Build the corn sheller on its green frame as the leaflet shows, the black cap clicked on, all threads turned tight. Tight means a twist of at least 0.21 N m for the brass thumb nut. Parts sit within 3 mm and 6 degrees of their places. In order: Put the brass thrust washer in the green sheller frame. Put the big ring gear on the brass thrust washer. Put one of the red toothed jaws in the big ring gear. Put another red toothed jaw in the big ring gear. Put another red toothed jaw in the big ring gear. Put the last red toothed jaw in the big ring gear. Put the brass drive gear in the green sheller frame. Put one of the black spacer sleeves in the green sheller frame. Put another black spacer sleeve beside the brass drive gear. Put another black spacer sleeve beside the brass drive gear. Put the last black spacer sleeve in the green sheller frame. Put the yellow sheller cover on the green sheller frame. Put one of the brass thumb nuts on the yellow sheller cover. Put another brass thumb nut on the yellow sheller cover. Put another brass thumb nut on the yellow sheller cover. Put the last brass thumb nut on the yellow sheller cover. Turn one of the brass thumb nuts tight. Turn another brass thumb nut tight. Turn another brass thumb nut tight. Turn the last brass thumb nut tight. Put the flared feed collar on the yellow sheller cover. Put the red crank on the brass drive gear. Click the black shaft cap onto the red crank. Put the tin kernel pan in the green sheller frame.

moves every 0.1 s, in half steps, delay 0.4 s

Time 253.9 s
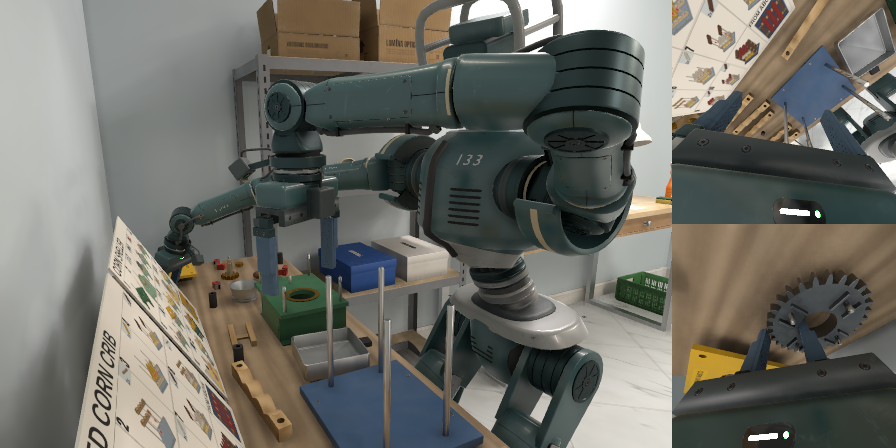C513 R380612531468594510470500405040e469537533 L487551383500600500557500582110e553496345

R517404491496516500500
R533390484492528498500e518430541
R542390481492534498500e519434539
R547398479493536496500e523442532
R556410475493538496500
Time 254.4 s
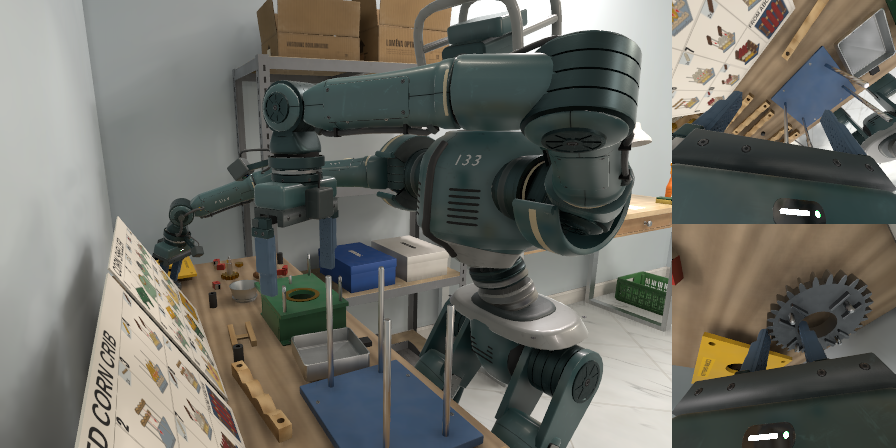C513 R381604531470595511468501405040e469533536 L487551383500600500557499582110e553496345

R567424470493538496500
R579444465495538497500
R589460460495538497500
R596478457496538500500
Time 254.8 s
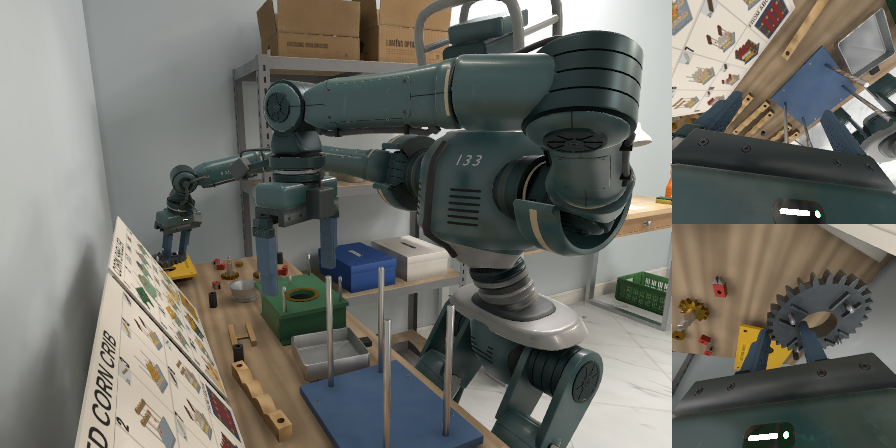C513 R391583527476596515445499417040e473519543 L487551383500600500557499582110e553496345

R599488454496536500500
R602494454498536499500
R601494451498536499500e512494514
R601494451498536499500e509490508
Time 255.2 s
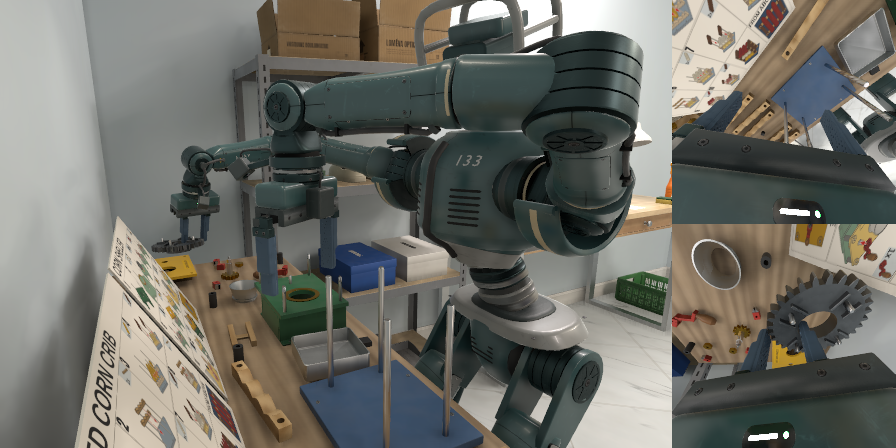C513 R408573519484597519423500436040e479513550 L487551383500600500557499582110e553496345

R602494454500536500500
R605494453502536501500
R602494454502536501500
R602494454503536499500
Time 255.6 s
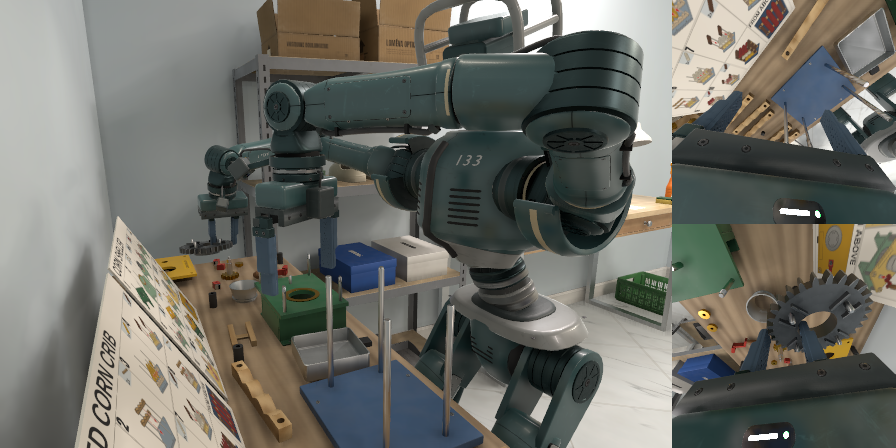C513 R430573510491597522409501459040e482512555 L487551383500600500557499582110e553496345

R600496453504536500500e487480476
R600500453505536503500e483476469
R602508454505536503500e480480463
R596526457505536503500e475488452
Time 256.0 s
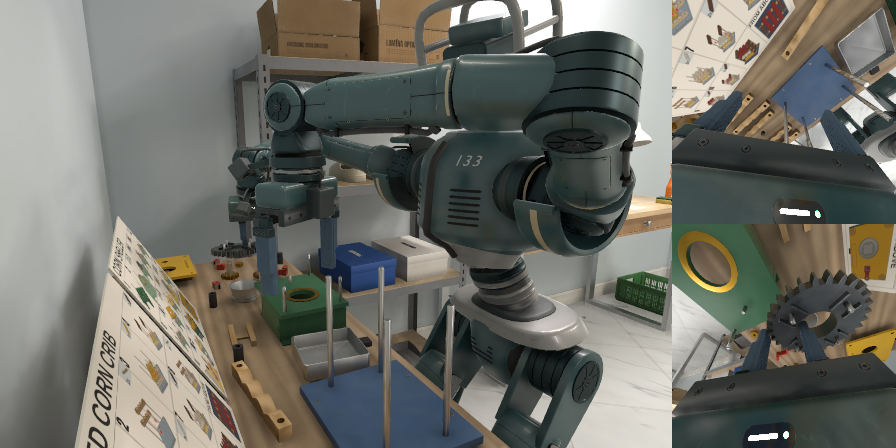C513 R453573500498597526401502485040e483511555 L487551383500600500557499582110e553496345

R585546462506536501500e471494443
R570558469506530501500e469504442
R552560475505522503500e472514446
R527546486503512502500e480514463
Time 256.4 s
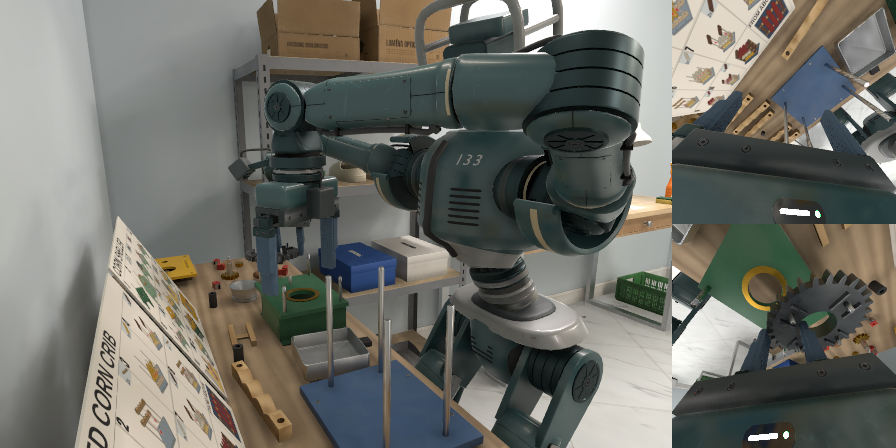C513 R474575490505595530401501512040e479507549 L487551383500600500557500582110e553496345

R509528496e491510480
R501510498501502503500e496504495
Re499502495
hold
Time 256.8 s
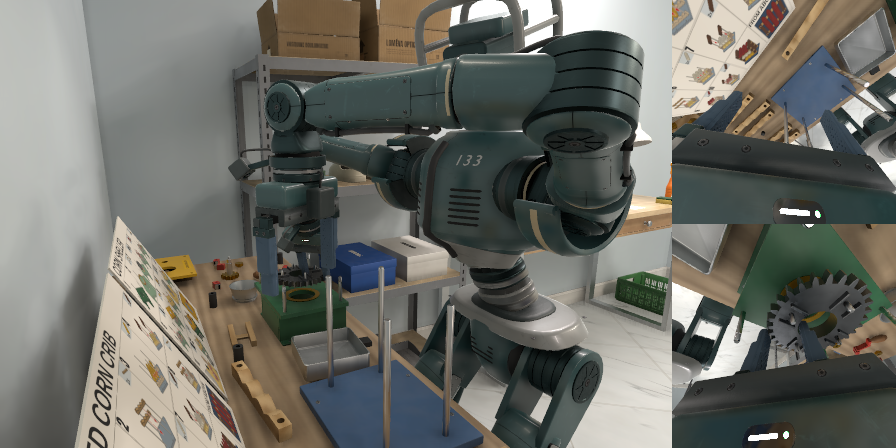C513 R488588484510594532405500531040e473508537 L487551383500600500557500582110e553496345

hold
hold
R498498499502500504500
R499504497504500505500
R499508497
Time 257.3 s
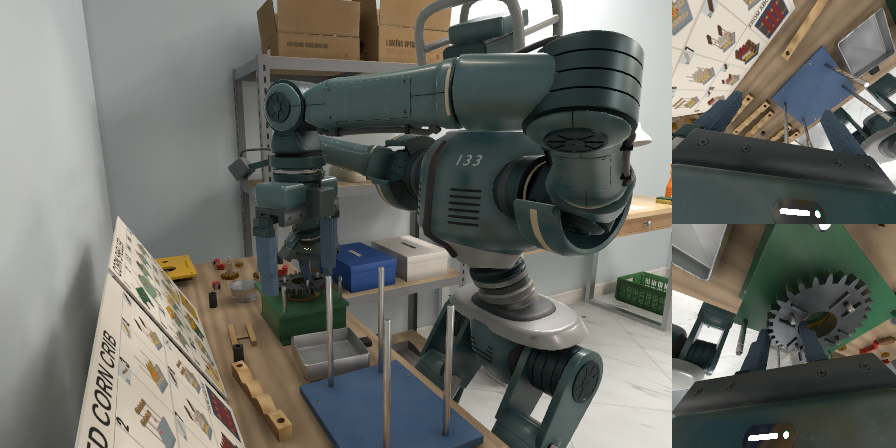C513 R488591484511594532406500533040e471510535 L487551383500600500557500582110e553496345

R499508497
R500510500
R500510500
R500504500
hold
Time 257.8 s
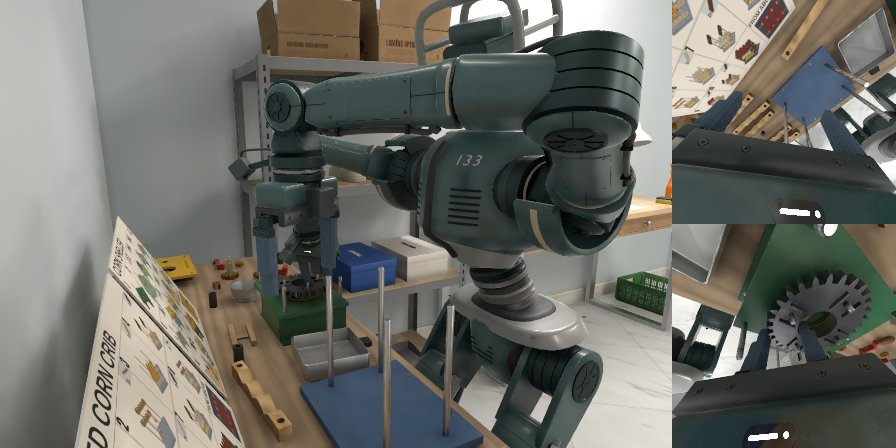C513 R488592484510594533406498533040e470511533 L487551383500600500557499582110e553496345

hold
R498500499
R500508500502498501512
R500506500
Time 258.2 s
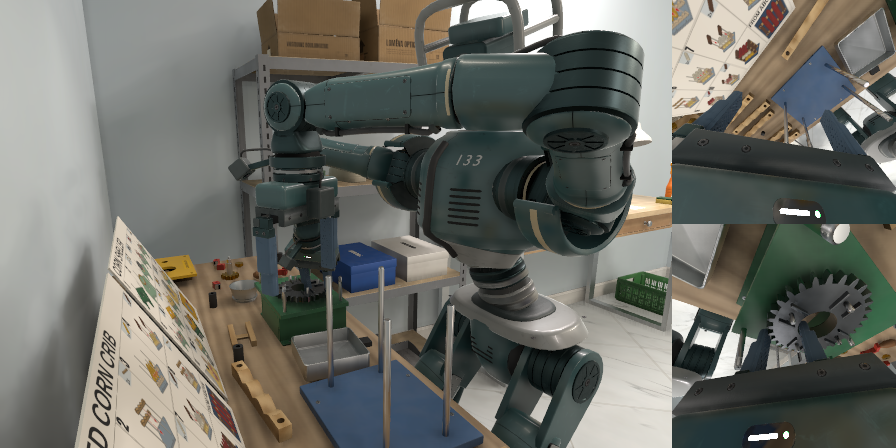C513 R488595484510594533406498533040e470512533 L487551383500600500557500582110e553496345

R500502500500500500500
hold
R500496500
R500470500e507480504
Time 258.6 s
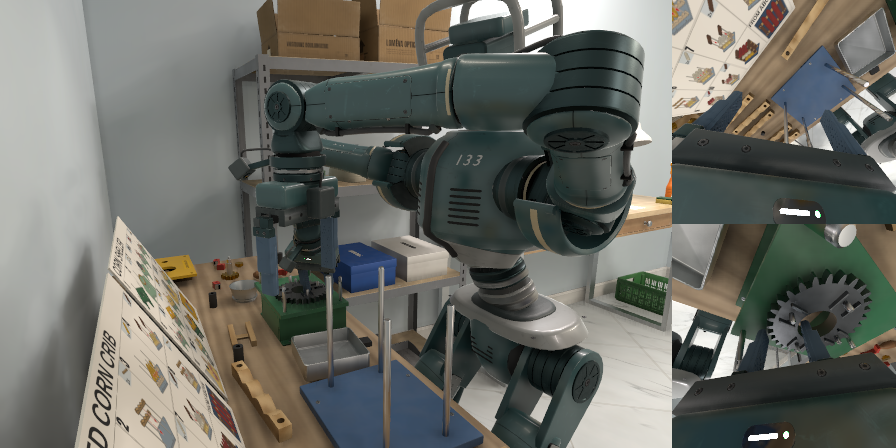C513 R488596484509594534405498532050e470513532 L487551383500600500557500582110e553496345

R501442498e513466510
R507420492
R515416483
R533444457
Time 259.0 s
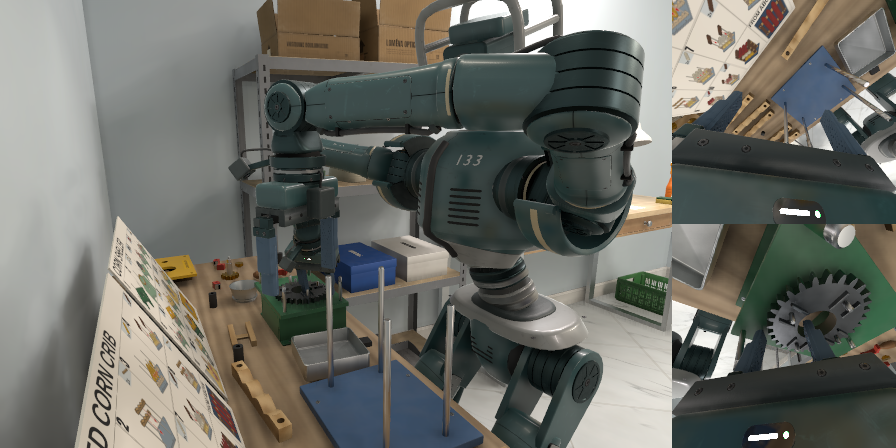C513 R488595484510594534405498532052e470513532 L487551383500600500557500582110e553496345

R549476429
R557494415e485476389
R555500419
R549502429
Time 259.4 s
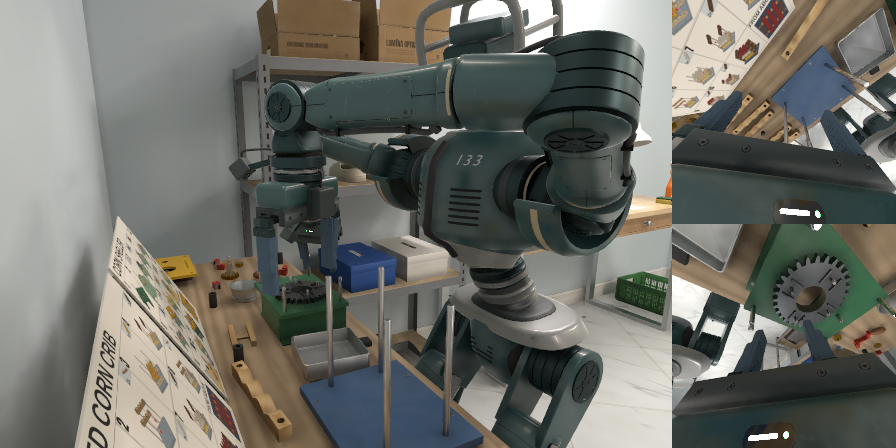C513 R490579481509594533405498532052e472505534 L488551383500600500557500582110e553496345

R539502446
R523502469
hold
hold
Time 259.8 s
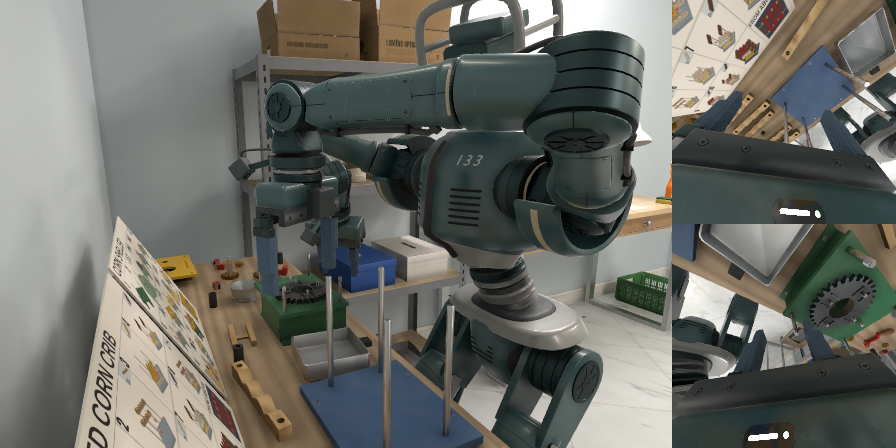C513 R502577463509594534405498532052e470499512 L488551383500600500557500582110e553496345

hold
hold
R500510500e501506498 L500510500e500510500
R500526500e501522498 L500526500e500526500
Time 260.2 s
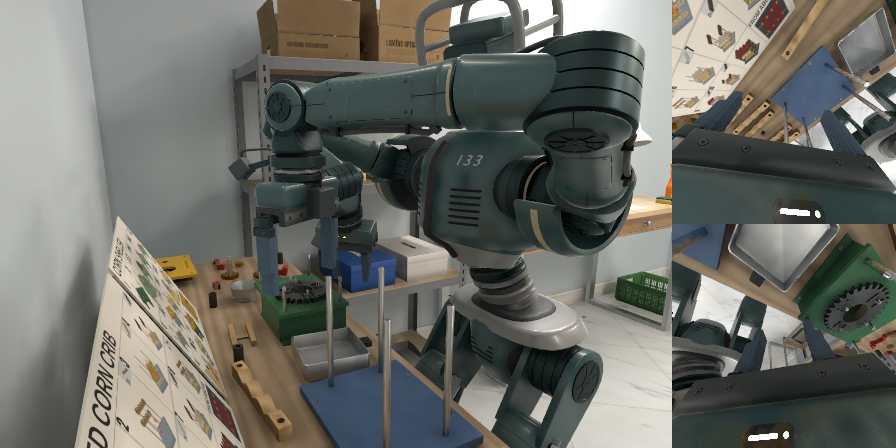C513 R506577458509594534405498532052e470499502 L488551383500600500557500582110e553496345

R500540500e501538498 L500540500e500540500
R500548500e499546497 L500550500e500546500
R500552500e498548496 L500552500e498546499
R499544502e498544499 L500544500e500542500
